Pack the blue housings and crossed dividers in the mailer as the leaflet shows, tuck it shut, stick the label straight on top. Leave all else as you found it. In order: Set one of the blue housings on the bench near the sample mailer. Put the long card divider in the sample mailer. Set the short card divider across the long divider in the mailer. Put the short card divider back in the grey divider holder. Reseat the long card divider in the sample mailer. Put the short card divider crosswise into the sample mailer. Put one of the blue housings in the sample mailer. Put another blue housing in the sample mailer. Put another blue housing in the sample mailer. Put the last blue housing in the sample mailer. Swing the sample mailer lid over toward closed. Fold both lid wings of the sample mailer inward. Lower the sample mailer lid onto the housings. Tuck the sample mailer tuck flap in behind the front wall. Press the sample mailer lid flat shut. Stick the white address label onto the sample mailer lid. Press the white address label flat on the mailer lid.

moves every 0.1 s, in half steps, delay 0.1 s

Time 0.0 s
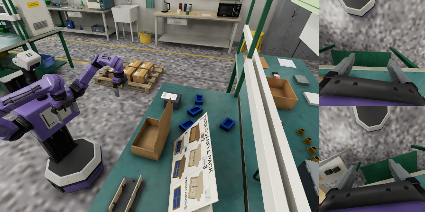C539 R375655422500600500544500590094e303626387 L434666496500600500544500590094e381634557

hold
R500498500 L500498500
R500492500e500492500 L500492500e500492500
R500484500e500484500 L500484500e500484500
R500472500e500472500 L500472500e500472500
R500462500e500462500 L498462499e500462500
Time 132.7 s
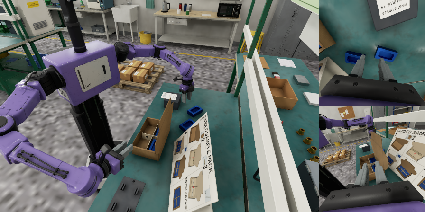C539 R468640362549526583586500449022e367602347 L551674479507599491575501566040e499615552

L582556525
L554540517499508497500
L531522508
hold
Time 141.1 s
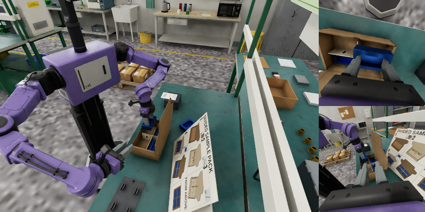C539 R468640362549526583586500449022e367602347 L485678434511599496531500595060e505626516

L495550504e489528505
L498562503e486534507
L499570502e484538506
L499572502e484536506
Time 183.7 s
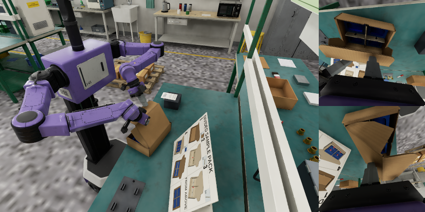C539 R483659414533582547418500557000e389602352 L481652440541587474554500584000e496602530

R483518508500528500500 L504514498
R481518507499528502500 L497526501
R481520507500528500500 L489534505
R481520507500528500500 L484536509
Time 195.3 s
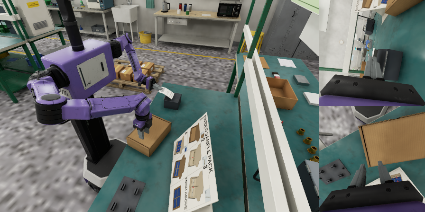C539 R479668400500600500554500584036e408590363 L504669509577514438486599505000e434609601

L521462349502514504500
L506464346504516505500
L485470346507518504500
L460478346507518504500
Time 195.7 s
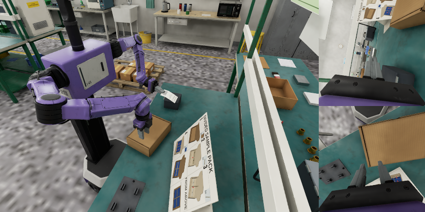C539 R479668400500600500554500584036e408590363 L507663487572514432485599505000e464605590

L439492346505518503500
L421506347502516504500
L412518350502514504500
L407528354499512504500e578546314
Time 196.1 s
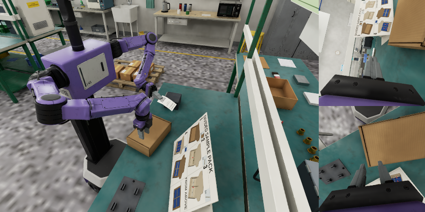C539 R479668400500600500554500584036e408590363 L500661464566517427484598509000e489600562

L405532358501512503500
L408534364501510503500
L415532379501510503500
L429528398501508503500
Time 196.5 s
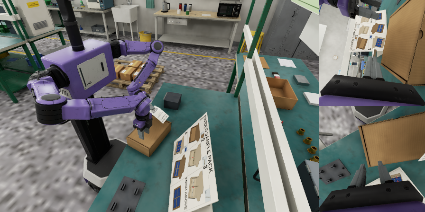C539 R479668400500600500554500584036e408590363 L486666443562519423484598511000e496608535

L446520426
L464512452
L481506475
hold
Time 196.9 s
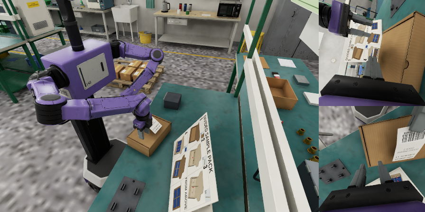C539 R479668400500600500554500584036e408590363 L478669431559519422483598511000e495613524

hold
hold
hold
R511506517 L494516501
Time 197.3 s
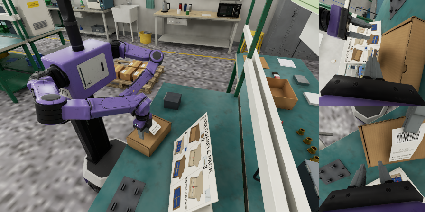C539 R479668400500600501554500584036e408590363 L478670430559519422483598511000e495613523

R522510536 L491530503500498500500
R535518559 L488542504
R543522572498500499500 L491544506
R547528577e562518555 L491544506
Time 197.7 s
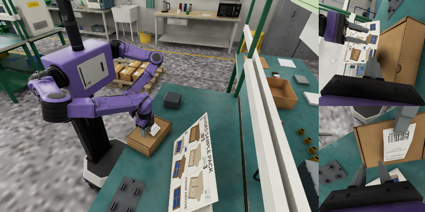C539 R483670406499600500554500584036e414591367 L476674431560519422483598511000e494617521

R547534577e557526555 L491542506
R541546568 L492540504e491530496
R533558558 L493532503
R526562544 L493524503502500501500
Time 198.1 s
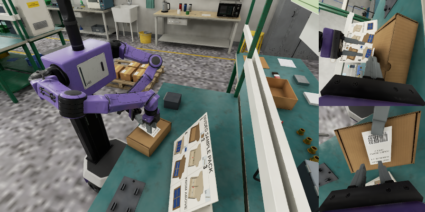C539 R490676417499600500554501584036e422595375 L475681432560519422483598511000e493621520

R519560529
R511550517
R504540508
R502524504 L500500500
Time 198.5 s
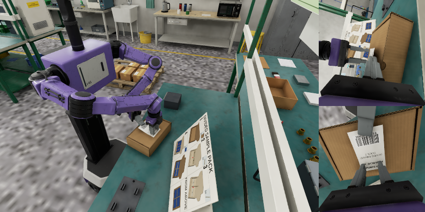C539 R492685421500600500554500584036e425600380 L475682432560520422482598511000e492622520

L500500500500500500514
R500508500 L500498500
L500496500
R500506500 L501494498
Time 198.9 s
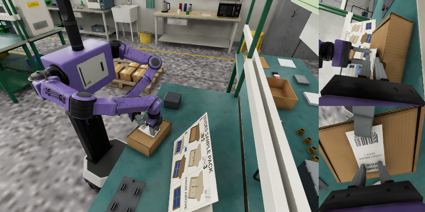C539 R492686421500600500554500584036e426601380 L474682432560520422482598511014e492622520

L503494499
L500494500
L495496504
L481498514
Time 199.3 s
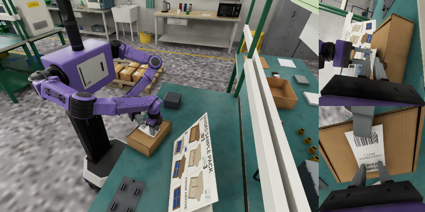C539 R492686421500600500554500584036e426600380 L474681432560520422482598511014e493622520

L466498523
L452500533
R500502500 L447498539
R499488502 L463494545
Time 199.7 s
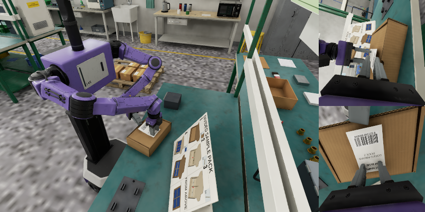C539 R492686421500600500554500584036e426600380 L468681436560520422482598512014e492624521

R492474504 L486490553
R475470517e490480486 L513482571
R455478528 L530476589
R453498531 L539472605
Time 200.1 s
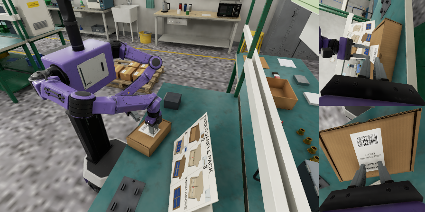C539 R490682423500600500554500584036e425598378 L468679445560520422482598512014e493621527

R462516525 L545470614
R480526513 L548468616
R489528505 L556468611
R496522502 L576466596
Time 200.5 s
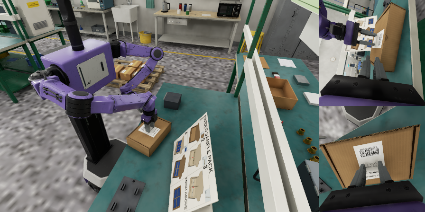C539 R485685426500600500554500584036e424598378 L475674462560520422482598512014e494610544

R497510501 L599462578
R495488504 L622452552e469374580
R488474507 L637444529499498502540
R471470519e489480488 L636428511499498502540
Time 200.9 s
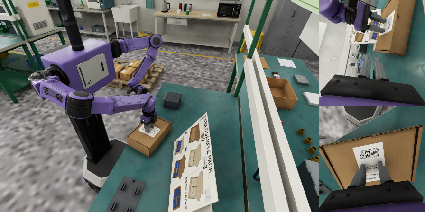C539 R484685426500600500554500584036e424598378 L490668472559520422482598512016e490592557

R455478528e489480488 L630414502500498500540
R451500530e494492494 L611410499500498500533
R463516523e496504495 L590414498
R480526513e502512501 L564434497
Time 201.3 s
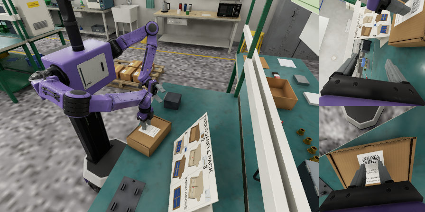C539 R478683430500600500554500584036e423596376 L508655472559520422482598511080e484574560

R491528506 L544452498
R496522502
R497510501
R496486495 L504494501
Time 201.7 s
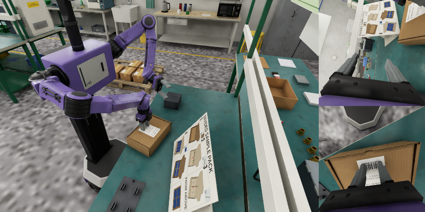C539 R477686431500600500554500584036e423597377 L514650472560520422482598511080e481568560

R494464491
R497436483e484462485
R502414479500502500540e479456481
R511402476500504500540e478452483
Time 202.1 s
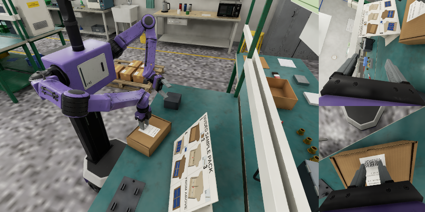C539 R477679429500600500554500584048e421593375 L514649472560520422482598511080e481567560

R520398473500506500532e482452491
R523414477
R521436483500504500500
R512462489
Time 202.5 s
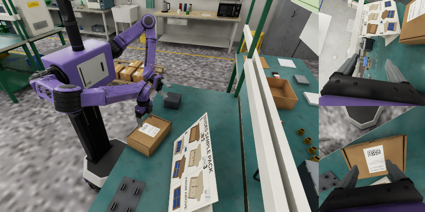C539 R480666425500600500556500583080e418586373 L514649472560520422482598511080e481567560

hold
hold
hold
hold
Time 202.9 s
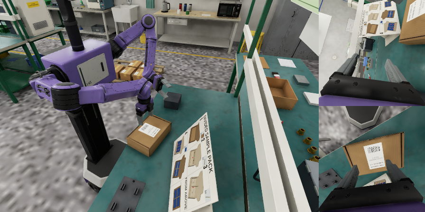C539 R480663425501600500557500582080e418585373 L514649472560520422482598511080e481567560

hold
hold
hold
hold
